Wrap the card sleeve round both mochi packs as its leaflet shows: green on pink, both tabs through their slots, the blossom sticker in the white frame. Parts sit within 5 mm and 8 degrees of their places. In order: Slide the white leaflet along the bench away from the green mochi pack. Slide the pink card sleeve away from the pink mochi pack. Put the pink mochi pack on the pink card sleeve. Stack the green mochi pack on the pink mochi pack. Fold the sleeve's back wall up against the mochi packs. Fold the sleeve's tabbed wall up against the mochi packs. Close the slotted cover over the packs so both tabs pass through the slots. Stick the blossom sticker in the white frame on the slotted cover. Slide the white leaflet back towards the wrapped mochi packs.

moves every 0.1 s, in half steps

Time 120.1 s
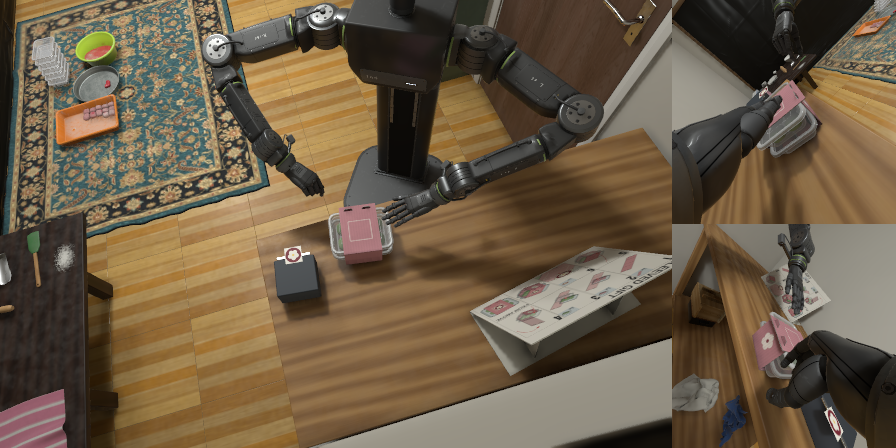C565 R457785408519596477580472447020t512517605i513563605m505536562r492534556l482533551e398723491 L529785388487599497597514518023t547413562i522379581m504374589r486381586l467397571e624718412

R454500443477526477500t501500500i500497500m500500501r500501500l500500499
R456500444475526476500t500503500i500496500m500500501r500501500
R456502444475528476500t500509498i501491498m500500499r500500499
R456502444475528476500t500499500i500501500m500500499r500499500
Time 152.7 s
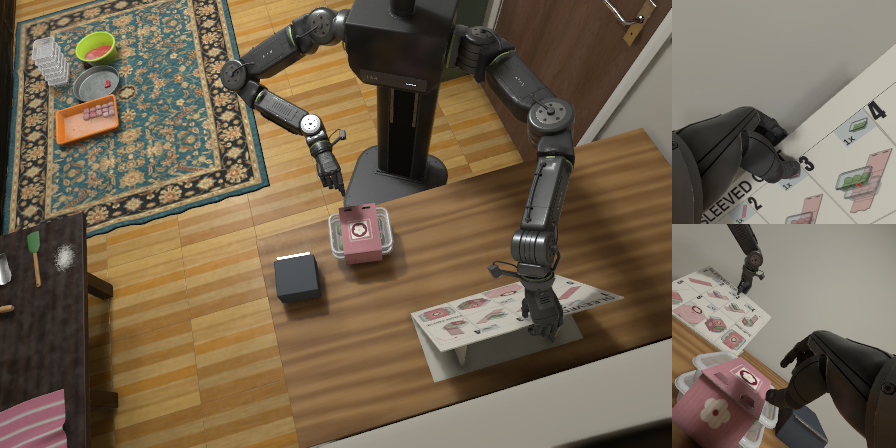C565 R479772402525574437521432429022t512515605i513563605m506536562r492534555l482533550e404747493 L584750300504599489474511596026t513481605i518442605m503445605r490443603l476432592e601705399

Lm500490500r500492500l501496500
Ll501502500
Ll500504500
hold
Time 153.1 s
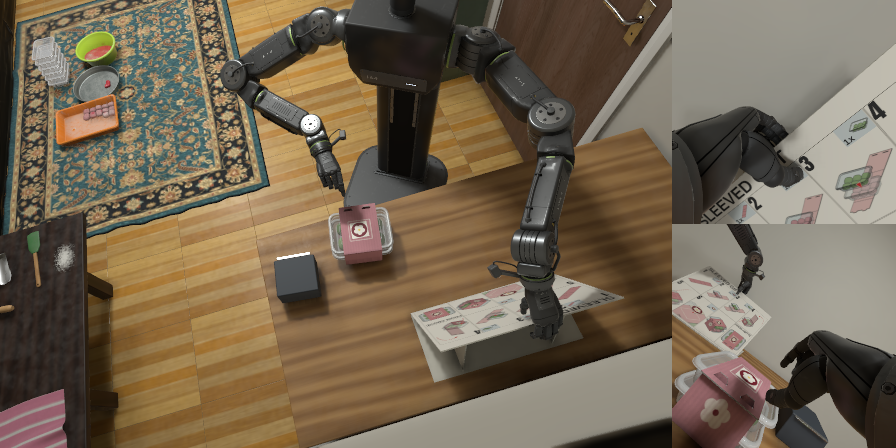C565 R479772402525574437521432429022t512515605i513563605m506536562r492534555l482533550e404747493 L584750300504599489474511596040t512487605i518435606m503435605r490435602l477431592e601705399

L501492503l500502500
L499468504l500501500
L499442504
L499422504
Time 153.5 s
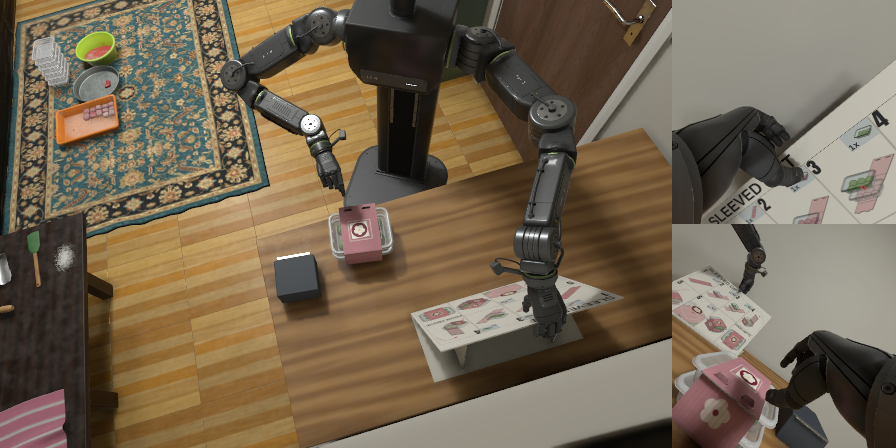C565 R479772402525574437521432429022t512515605i513563605m506536562r492534555l482533550e404747493 L584743300504599489474511596040t513487605i518435606m503435605r490435602l477432592e601703399

L499420504
L498444503
hold
hold
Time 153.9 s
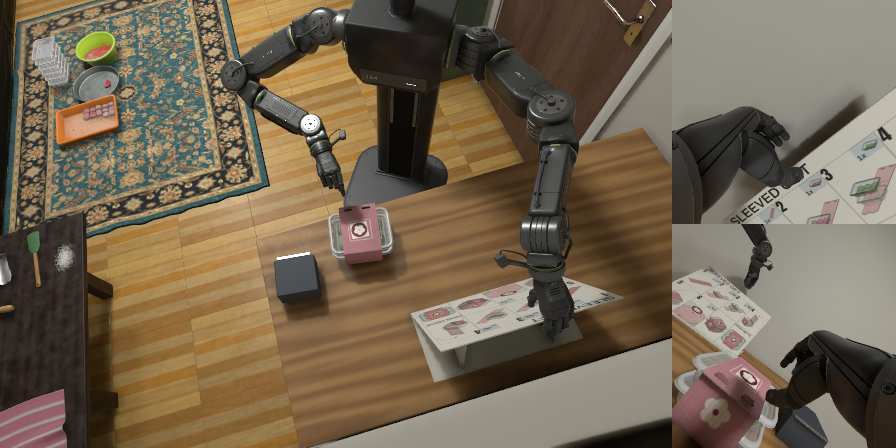C565 R479772402525574437521432429022t512515605i513563605m506536562r492534555l482533550e404747493 L584735300504599490474511596040t513487605i518435606m503435605r490435602l477432592e599700400

L501498503
hold
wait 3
L502500504
hold
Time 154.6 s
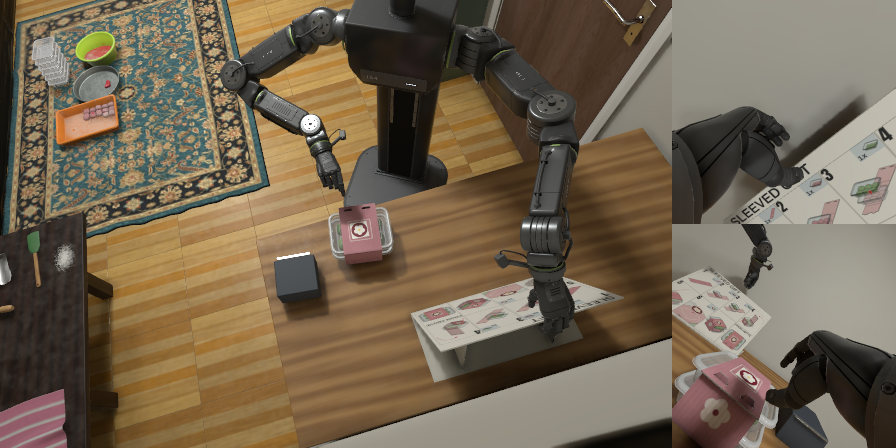C565 R479772402525574437521432429022t512515605i513563605m506536562r492534555l482533550e404747493 L584735300504599489474511596040t513487605i518435606m503435605r490435602l477432592e599700400

hold
hold
R495482514t500498500i499502500 L494478523t500502500i500497500m500497500r500497500l500498500
R488464525 L488460543e532470521
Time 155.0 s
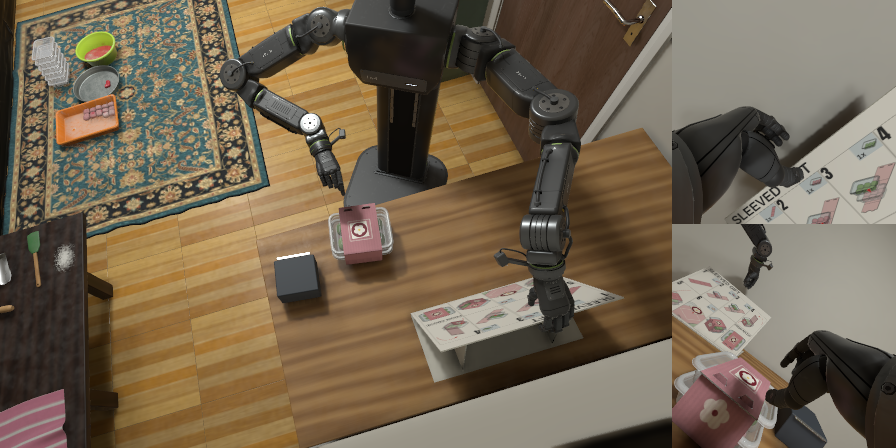C565 R479770403525574437521432429023t512515605i513564605m506536562r492534555l482533550e404747493 L584733301504599490474511596042t513488605i518433606m503434605r490433602l477431592e600699400

R469452528t500493500i500507500 L483456568t500507500i500492500m500492500r500492500l500492500
R454450522t500488500i500512500 L479466585t500512500i500488500m500488500r500488500l500489498
R441450513t500484500i500516500e475424541 L476478597t500517500i500484500m500484500r500485499l500487496
R434452509t500484500i500515500e476414542 L473486600502500501500i500490500m500487500r500488499l500491496
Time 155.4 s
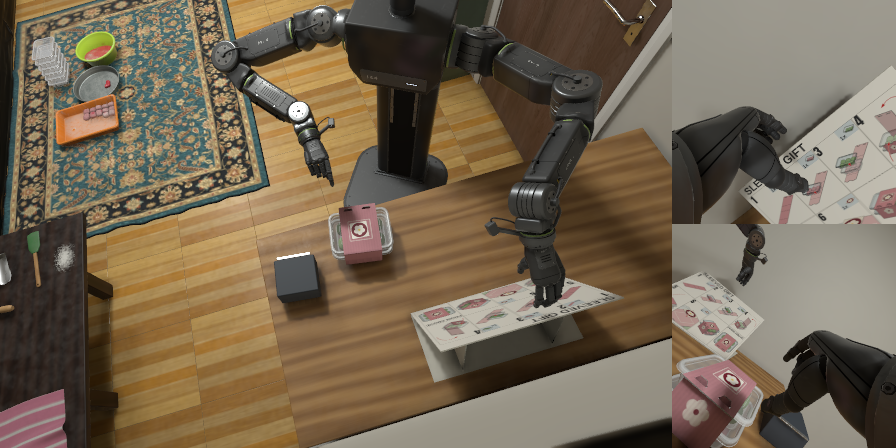C565 R470761406525574437521432429043t512501605i512578606m506536562r492534555l482533550e400737500 L580727316505599488474512596071t512502605i518418606m503419606r490420602l477419589e611694407

R430452508i500510499e482414548 L474488603i500494499r500492500
R432454507e489428548 L475490599e545490537
R452468506e496454534 L484492571r500499500e528490526
L491496538e511492512
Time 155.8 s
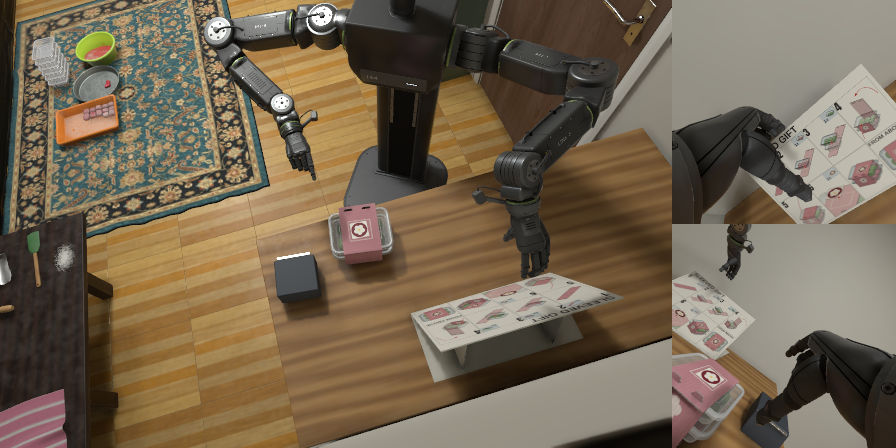C565 R460754407525573437521432429055t512493604i512585605m506536562r492534555l482533550e397723508 L576726331504599488474512596079t512507604i518415605m503415605r490414602l477415588e620692414

hold
hold
hold
hold
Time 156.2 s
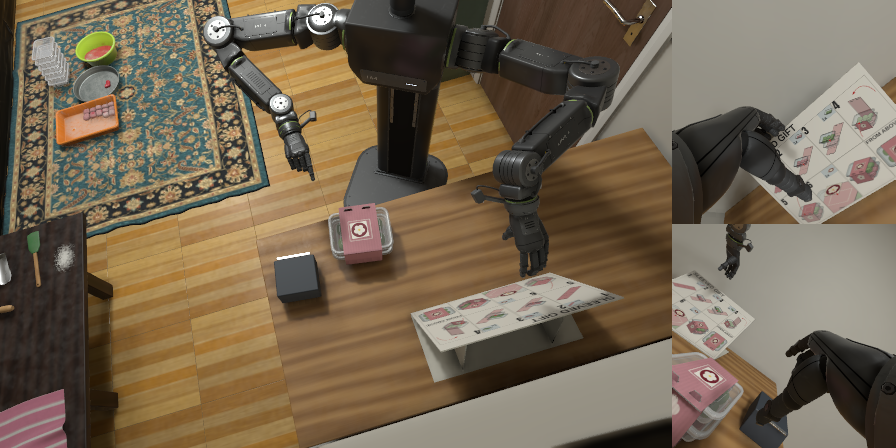C565 R459754407525574437521432429055t512493604i512585605m506536562r492534555l482533550e397723508 L576726331504599490474511596079t512507604i518415605m503414605r490414602l477415588e621692414

hold
R502498504
hold
hold
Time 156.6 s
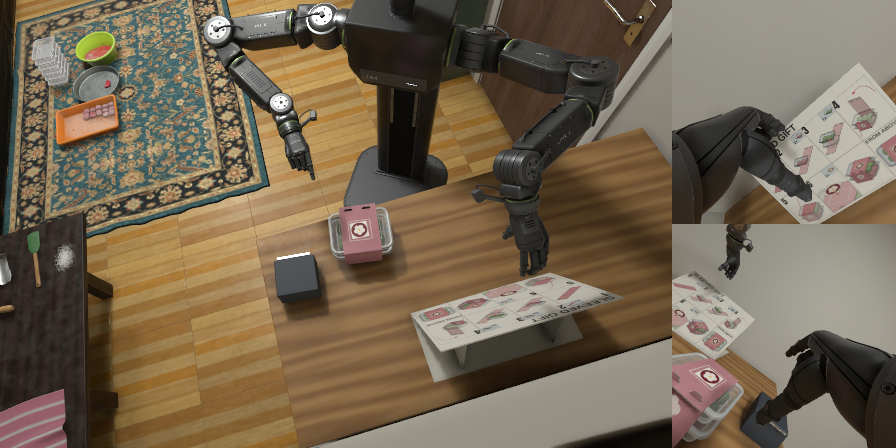C565 R460754407525574437521432429055t512493604i512585605m506536562r492534555l482533550e397723508 L576726332504599490474511596079t512507604i518415605m503414605r490414602l477415588e621692414

hold
hold
hold
hold
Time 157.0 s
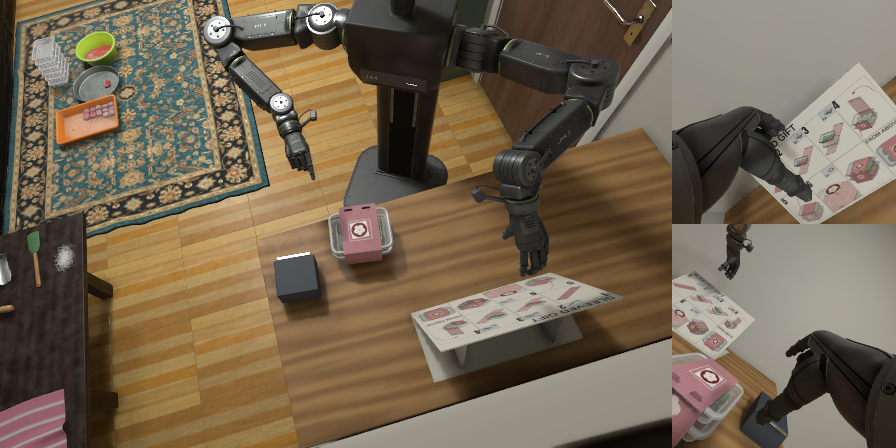C565 R460754407525574437521432429055t512493604i512585605m506536562r492534555l482533550e397723508 L576726332504599490474511596079t512507604i518415605m503414605r490414602l477415588e621692414

done
